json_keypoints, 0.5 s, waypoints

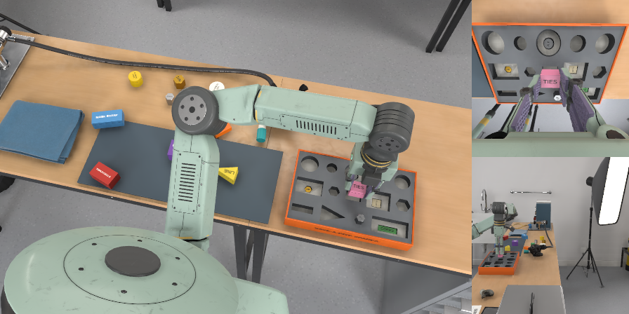R 533 -311 96, 0 0 -100, -1 -100 0, 33. Camera 88 -147 1000, 45 12 -89, 22 -98 -2
{"arm": {"points": [533.5, -310.8, 216.3, 533.4, -284.3, 96.3, 532.9, -337.3, 96.3]}}

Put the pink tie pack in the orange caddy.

{"arm": {"points": [532.8, -309.8, 194.6, 532.6, -288.0, 74.6, 532.2, -331.4, 74.6]}}
